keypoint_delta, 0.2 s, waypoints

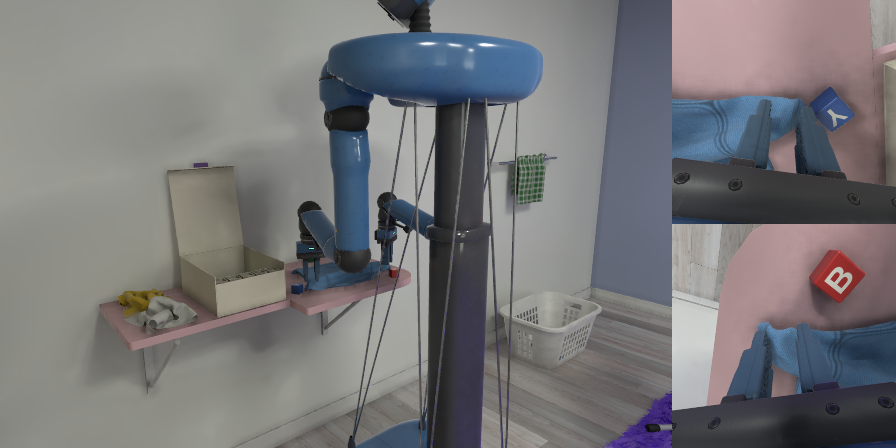R 186 512 1740, 0 100 0, -42 0 -91, 26. L -90 506 1530, 0 100 1, -99 0 -16, 26. Base. Camera 556, 0 21 98, 100 1 0

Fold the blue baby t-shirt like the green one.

R501497500 L500499499 B500500500
